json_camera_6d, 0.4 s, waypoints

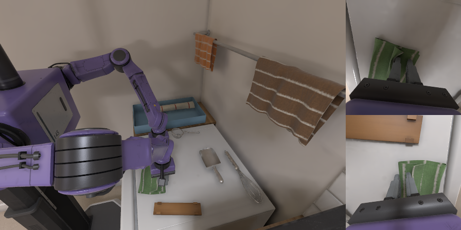R -44 290 690, -2 83 56, -97 11 -20, 18. L -70 194 827, -1 83 56, 98 -11 19, 18. Base. Camera 644, -2 -82 -57
{"right": {"position": [-0.044, 0.290, 0.690], "rotation": [0.225, 0.552, -0.803, -0.974, 0.111, -0.197], "gripper": 0.018}, "left": {"position": [-0.070, 0.194, 0.827], "rotation": [-0.219, -0.549, 0.807, 0.976, -0.112, 0.188], "gripper": 0.018}, "base": [0.000, 0.000, 0.000]}

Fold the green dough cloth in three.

{"right": {"position": [-0.051, 0.291, 0.688], "rotation": [0.225, 0.554, -0.801, -0.974, 0.096, -0.207], "gripper": 0.030}, "left": {"position": [-0.077, 0.197, 0.826], "rotation": [-0.218, -0.545, 0.810, 0.975, -0.095, 0.199], "gripper": 0.030}, "base": [0.000, 0.000, 0.000]}
